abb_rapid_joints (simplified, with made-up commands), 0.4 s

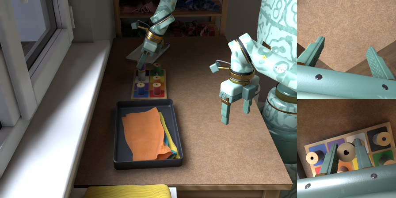R joints 88 29 -120 84 -141 62 -105, 574 -207 104, 43 -12 -90, -27 -96 0, 29. L joints 29 46 -42 120 98 -129 31, 359 243 127, -1 1 -100, -92 -40 1, 80. Torso joints 394. Base. Camera 761 990 715, -15 -83 -54, -98 20 -3
T_ROB_R: MoveAbsJ [88.4,28.9,-119.7,84.2,-141.4,62.4,-105.0], v10, fine, tool0;
T_ROB_R: g_MoveTo 29.4;
T_ROB_L: MoveAbsJ [29.4,45.7,-42.3,120.3,97.6,-128.7,31.3], v10, fine, tool0;
T_ROB_L: g_MoveTo 79.9;
Set_torso [394.1];
Set_base [0.0,0.0,0.0];

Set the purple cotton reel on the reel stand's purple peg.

T_ROB_R: MoveAbsJ [87.5,24.7,-119.0,80.5,-139.8,61.8,-107.2], v80, fine, tool0;
T_ROB_R: g_MoveTo 24.9;
Set_base [0.0,-0.2,0.0];
